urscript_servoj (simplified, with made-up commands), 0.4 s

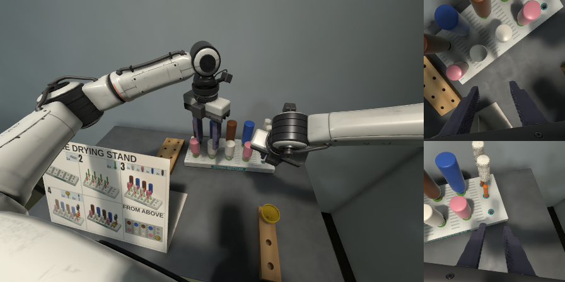R joints 109 14 -118 105 -110 67 -73, 529 -45 156, 51 -4 -86, -16 -99 -5, 32. L joints 84 35 -73 93 86 -103 42, 491 170 198, 0 0 -100, -26 -97 0, 58. Torso joints 387. Base. Head 20 44. Camera 147 28 560, 67 25 -70, 34 -94 0
right: servoj([1.9082, 0.2506, -2.0531, 1.8240, -1.9197, 1.1656, -1.2794])
right: rq_move(191)
left: servoj([1.4606, 0.6137, -1.2743, 1.6248, 1.4944, -1.8042, 0.7263])
left: rq_move(140)
set_torso([0.387])
set_base([0.000, 0.000, 0.0000])
set_head([0.3508, 0.7690])

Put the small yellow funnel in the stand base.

right: servoj([1.9614, 0.2641, -1.9734, 2.0141, -1.7034, 1.3202, -0.9869])
right: rq_move(111)
left: servoj([1.4608, 0.6131, -1.2749, 1.6251, 1.4934, -1.8042, 0.7270])
set_head([0.3491, 0.7696])
